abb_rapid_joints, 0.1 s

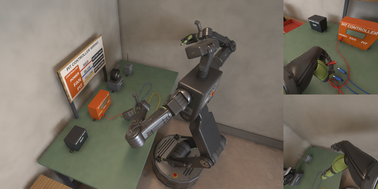R joints 28 94 27 140 -90 97 -46, 343 -318 1249, 63 46 -62, 43 -88 -22, 96, tips 15 -12 123, 21 106 124, 4 106 125, -13 107 122, -28 104 102. L joints 34 78 -65 141 17 -85 152, 378 317 896, 47 -28 -84, -34 -93 12, 2, tips 18 -34 107, 18 -56 108, 7 -45 62, -10 -43 55, -22 -43 50. Torso joints 434. Base. Camera -262 901 1963, 46 -54 -70, -76 -65 1
T_ROB_R: MoveAbsJ [27.6,94.2,27.2,139.7,-89.8,96.9,-46.5], vmax, fine, tool0;
T_ROB_R: g_MoveTo 96.0;
T_ROB_R: Set_thumb [14.9,-12.0,123.1];
T_ROB_R: Set_index [21.1,105.6,124.2];
T_ROB_R: Set_middle [3.9,106.3,125.3];
T_ROB_R: Set_ring [-12.5,106.7,121.6];
T_ROB_R: Set_little [-28.2,104.3,102.2];
T_ROB_L: MoveAbsJ [34.2,77.6,-65.2,140.6,17.5,-84.9,151.9], vmax, fine, tool0;
T_ROB_L: g_MoveTo 1.7;
T_ROB_L: Set_thumb [17.8,-33.9,106.6];
T_ROB_L: Set_index [18.5,-55.6,108.4];
T_ROB_L: Set_middle [6.7,-45.5,62.3];
T_ROB_L: Set_ring [-9.9,-43.0,55.3];
T_ROB_L: Set_little [-22.5,-42.5,50.2];
Set_torso [434.2];
Set_base [0.0,0.0,0.0];

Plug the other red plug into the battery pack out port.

T_ROB_L: MoveAbsJ [32.6,84.9,-63.5,137.7,21.6,-79.7,155.5], vmax, fine, tool0;
T_ROB_L: g_MoveTo 0.0;
T_ROB_L: Set_thumb [18.4,-42.2,102.4];
T_ROB_L: Set_index [19.6,-47.4,104.1];
T_ROB_L: Set_middle [6.7,-45.5,62.2];
T_ROB_L: Set_ring [-10.0,-43.2,56.0];
T_ROB_L: Set_little [-22.2,-42.6,50.1];
Set_base [0.2,0.0,0.0];
